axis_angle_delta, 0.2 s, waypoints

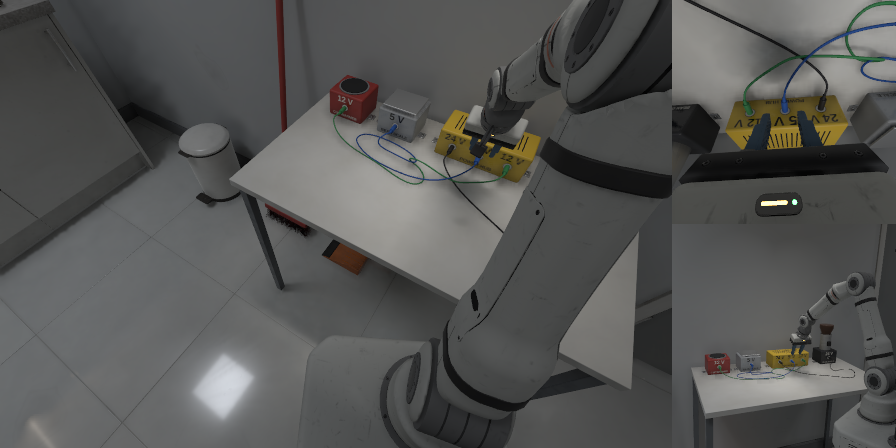R 599 -160 111, 38 -20 -90, 45 89 -1, 37. Camera -3 155 598, 58 4 -81, 7 -100 0

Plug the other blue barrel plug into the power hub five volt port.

position: -3.0 1.6 3.4; rotation: 0.40 0.86 -0.31 0.1; gripper: 7.0
